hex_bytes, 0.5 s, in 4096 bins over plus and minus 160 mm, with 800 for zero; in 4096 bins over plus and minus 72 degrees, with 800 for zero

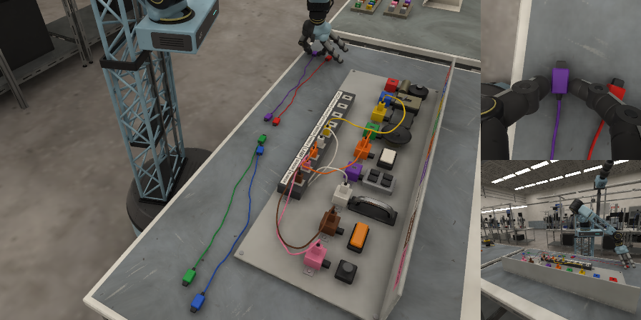R 326 749 1474, 13 93 35, 93 1 -38, 20, tips 0 -24 176, 30 124 157, 0 19 178, -30 119 162. Base. Camera 773, 0 69 72, 100 0 0

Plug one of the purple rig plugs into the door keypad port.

800800800800800800FF980087B7D28007AE8478007377B28007AF853800800800
